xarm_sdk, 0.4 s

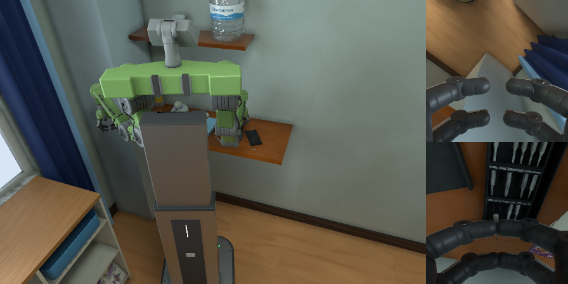R 576 -282 958, 32 -3 -95, -2 100 -4, 0, tips 18 -7 130, 18 7 130, -18 6 129, -18 -5 129. L 368 484 1070, 1 0 -100, -34 94 0, 14, tips 18 15 131, 18 -14 130, -18 -14 130, -18 15 130. Base. Camera -1094 -211 2093, 79 5 -61, 3 -100 -4
right.set_servo_cartesian([576.4, -281.9, 958.5, -177.7, 18.7, -178.2])
right.set_gripper_position(0)
right.move_thumb(18.4, -7.0, 130.1)
right.move_index(18.4, 6.9, 130.3)
right.move_middle(-18.4, 6.3, 129.4)
right.move_ring(-18.4, -5.5, 129.4)
left.set_servo_cartesian([367.9, 484.1, 1069.5, -179.8, 0.4, -160.2])
left.set_gripper_position(94)
left.move_thumb(18.4, 15.4, 130.7)
left.move_index(18.4, -14.5, 130.2)
left.move_middle(-18.4, -14.5, 130.2)
left.move_ring(-18.4, 14.5, 130.2)
base.move(0.0, 0.0, 0.0)

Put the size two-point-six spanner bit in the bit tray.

right.set_servo_cartesian([578.9, -293.8, 945.3, -180.0, 19.7, -186.7])
right.set_gripper_position(3)
right.move_thumb(18.4, -2.1, 127.0)
right.move_index(18.4, -0.8, 125.9)
right.move_middle(-18.4, -0.4, 125.6)
right.move_ring(-18.4, 1.4, 125.6)
left.set_servo_cartesian([367.9, 483.9, 1069.6, -179.8, 0.4, -160.2])
left.set_gripper_position(95)
left.move_thumb(18.4, 15.7, 130.0)
left.move_index(18.4, -14.7, 130.3)
left.move_middle(-18.4, -14.7, 130.3)
left.move_ring(-18.4, 14.8, 130.3)
base.move(0.1, -0.1, 0.0)
